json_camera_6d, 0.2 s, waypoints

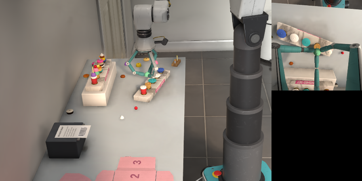R 51 -46 1919, 8 87 49, -53 45 -71, 20, tips 0 -15 167, 15 9 167, -15 9 167. Base. Camera 964, -8 -87 -49
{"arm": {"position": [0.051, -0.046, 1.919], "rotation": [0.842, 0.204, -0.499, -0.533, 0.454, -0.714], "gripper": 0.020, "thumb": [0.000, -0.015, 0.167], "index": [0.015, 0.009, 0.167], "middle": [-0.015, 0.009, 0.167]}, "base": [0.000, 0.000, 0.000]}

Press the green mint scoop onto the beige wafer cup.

{"arm": {"position": [0.054, -0.020, 1.934], "rotation": [0.843, 0.205, -0.498, -0.533, 0.453, -0.715], "gripper": 0.006, "thumb": [0.000, -0.013, 0.167], "index": [0.011, 0.006, 0.165], "middle": [-0.010, 0.008, 0.166]}, "base": [0.000, 0.000, 0.000]}
